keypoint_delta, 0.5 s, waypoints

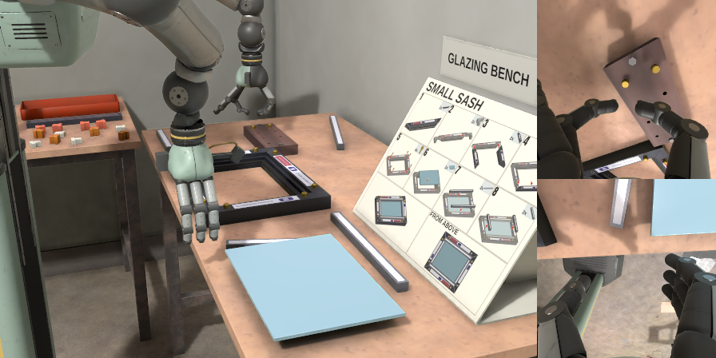R -140 468 1040, 0 100 0, 32 0 -95, 99, tips 0 -59 145, 23 58 147, 0 58 147, -23 58 147. L -50 476 1787, 0 100 -1, 97 0 -26, 20, tips 0 20 129, 23 -103 129, 0 -18 131, -23 -103 129. Base. Camera 548, 0 35 94, 100 1 0

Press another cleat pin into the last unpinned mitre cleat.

R500500499498501503503501495t500500500i500500500m500501500r500499500 L501519512504499497497499504t500500501i500501501m500500500r500500500 B500500500
